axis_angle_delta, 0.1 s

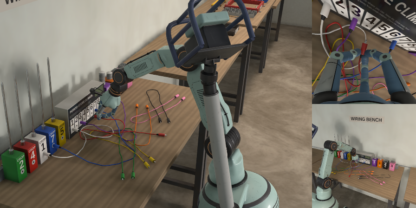R 554 -52 65, 46 0 -89, -7 -100 -3, 4, tips 0 -17 145, 8 5 146, -2 4 141. Base. Camera -301 1491 1005, 32 -84 -45, -93 -37 3

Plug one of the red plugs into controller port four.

position: 1.6 1.2 -1.3; rotation: -0.41 0.43 0.80 0.9; gripper: 1.2; thumb: 0.0 2.1 -1.2; index: -2.6 -1.5 -2.2; middle: 1.6 -1.3 -1.4
base: 0.0 0.0 0.0
